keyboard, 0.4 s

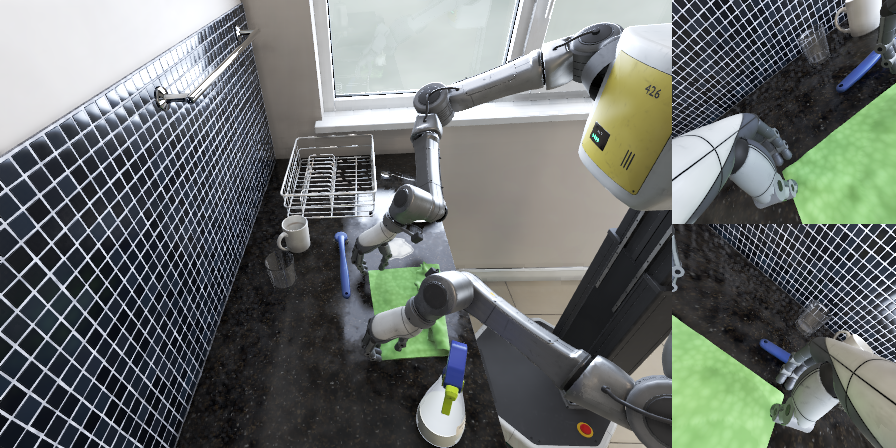R 49 741 678, 4 100 0, -100 4 -6, 29, tips 15 28 134, 25 74 136, 7 73 135, -11 74 131. L 63 739 432, 3 100 0, 100 -3 -2, 29, tips 15 -28 134, 25 -74 135, 6 -74 135, -11 -74 131. Camera 1633, -5 64 76, 100 8 0

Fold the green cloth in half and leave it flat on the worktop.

R> f15 s1 L> f15 x1
